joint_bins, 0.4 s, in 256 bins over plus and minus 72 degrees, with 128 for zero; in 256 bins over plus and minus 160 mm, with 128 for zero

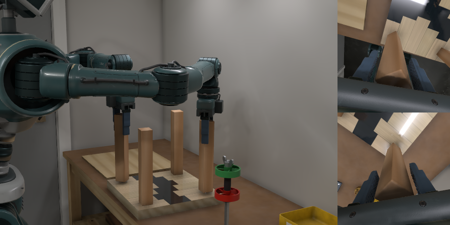R joints 87 29 -85 74 -94 93 -94, 556 -164 205, 0 0 -100, 66 75 0, 58. L joints 87 25 -87 115 -92 93 94, 361 42 206, 0 0 -100, 7 -100 0, 58. Torso joints 440. Base. Camera -153 -1319 549, 44 88 -20, 89 -45 0

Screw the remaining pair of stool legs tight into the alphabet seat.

128 128 127 128 128 128 68 69 128 128 128 128 128 128 188 69 128 128 128 128
